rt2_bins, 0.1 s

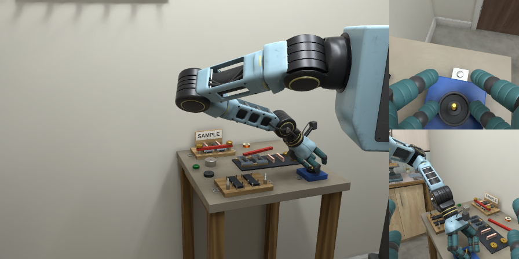R 337 -80 317, 7 100 -7, 100 -7 0, 112, tips 19 -66 131, 19 66 131, -19 66 131, -19 -66 131. L 398 115 45, 39 -57 -72, -82 -57 1, 31, tips 19 24 131, 19 -23 131, -19 -23 131, -19 24 131. Base. Camera -623 359 468, 94 15 -29, 15 -99 -2

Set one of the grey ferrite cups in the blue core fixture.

0 128 128 128 128 128 128 0 128 128 128 128 128 128 128 128 128 128 128 128 128 128 128 128 128 128 185 128 128 128 128 128 128 128 128 128 128 128 128 128 128 128
